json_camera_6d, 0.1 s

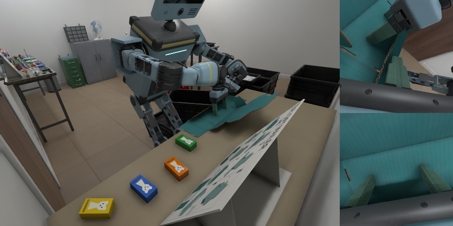R 278 -15 918, 18 91 38, -70 39 -60, 88. L 298 -92 991, -64 75 -18, -77 -61 20, 0. Base. Camera 478, -5 -86 -50
{"right": {"position": [0.278, -0.015, 0.918], "rotation": [0.691, 0.153, -0.706, -0.699, 0.391, -0.599], "gripper": 0.088}, "left": {"position": [0.298, -0.092, 0.991], "rotation": [-0.045, -0.264, -0.963, -0.767, -0.609, 0.203], "gripper": 0.000}, "base": [0.000, 0.000, 0.000]}

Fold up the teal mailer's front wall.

{"right": {"position": [0.276, -0.009, 0.922], "rotation": [0.699, 0.160, -0.697, -0.692, 0.399, -0.602], "gripper": 0.088}, "left": {"position": [0.286, -0.099, 1.000], "rotation": [-0.074, -0.366, -0.928, -0.825, -0.500, 0.263], "gripper": 0.000}, "base": [0.000, 0.000, 0.000]}
